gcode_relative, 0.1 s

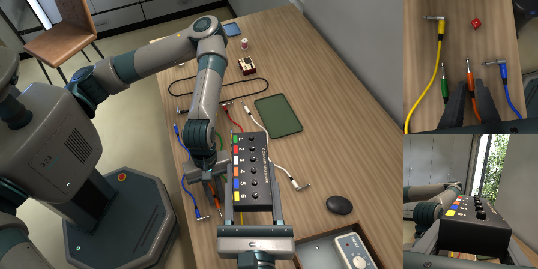R 696 38 1078, -34 94 0, 94 34 2, 70. L 579 66 782, 16 -20 -97, -79 -62 0, 21. Camera 777 -232 1601, -33 50 -80, 91 38 -14

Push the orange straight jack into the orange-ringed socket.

T1 G91 G1 X0.0 Y0.0 Z0.0 A0.0 B0.0 C0.0 S60.0
T2 G91 G1 X-0.1 Y0.1 Z-1.9
